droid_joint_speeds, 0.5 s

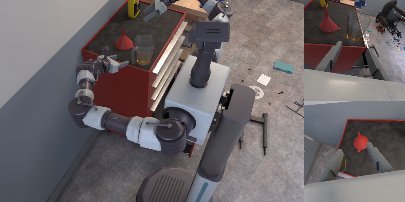R joints 68 91 -48 83 -66 23 -113, 508 -562 1191, 69 32 -65, 41 -91 -2, 68. L joints 80 4 -88 73 -31 25 -114, 509 -258 1102, -18 -89 -41, -98 20 0, 68. Torso joints 807. Camera -25 687 2093, 22 -59 -78, -92 -39 4

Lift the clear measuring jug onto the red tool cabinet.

[-0.01, 0.01, -0.01, 0.02, 0.02, 0.00, 0.02, 0.35, 0.00, 0.00, 0.00, 0.01, 0.00, -0.01, 0.00, 0.35, 0.000]
